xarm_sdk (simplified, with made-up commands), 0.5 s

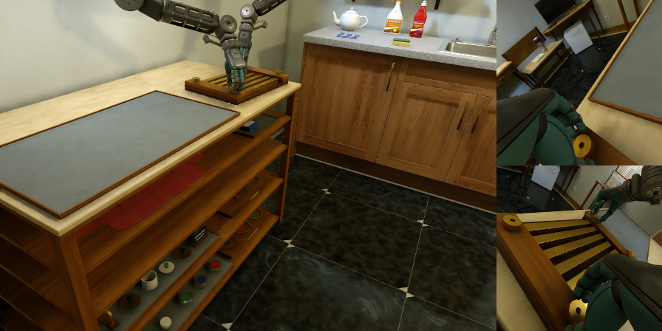R 268 -181 884, 2 0 -100, -66 75 -1, 39, tips 14 20 124, 24 74 125, 6 74 125, -10 42 59. L -18 80 883, 0 0 -100, 99 -13 0, 38, tips 16 -20 125, 24 -73 126, 6 -73 125, -10 -42 59. Base. Camera -1090 826 1295, 68 -53 -50, -59 -80 5
right.set_servo_cartesian([267.7, -180.9, 883.8, -179.2, 0.7, -138.7])
right.set_gripper_position(344)
right.move_thumb(13.9, 20.1, 123.9)
right.move_index(23.8, 73.6, 125.0)
right.move_middle(6.0, 74.3, 124.9)
right.move_ring(-9.8, 41.8, 59.3)
left.set_servo_cartesian([-17.8, 80.0, 883.2, -179.8, 0.0, 82.5])
left.set_gripper_position(339)
left.move_thumb(15.6, -20.0, 124.5)
left.move_index(23.7, -73.2, 125.6)
left.move_middle(5.9, -73.4, 125.3)
left.move_ring(-9.8, -41.9, 59.3)
base.move(0.0, 0.0, 0.0)

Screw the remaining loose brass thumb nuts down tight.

right.set_servo_cartesian([266.7, -179.2, 883.8, -179.2, -0.1, -77.9])
right.set_gripper_position(340)
right.move_thumb(13.9, 19.0, 123.7)
right.move_index(23.7, 73.5, 124.9)
right.move_middle(6.0, 74.0, 125.8)
right.move_ring(-9.8, 40.3, 65.8)
left.set_servo_cartesian([-18.2, 80.7, 883.2, -179.6, -0.4, 143.3])
left.set_gripper_position(344)
left.move_thumb(15.0, -19.8, 124.0)
left.move_index(23.8, -73.8, 125.5)
left.move_middle(5.9, -74.2, 125.3)
left.move_ring(-9.8, -40.2, 65.6)
base.move(0.0, 0.1, 0.0)
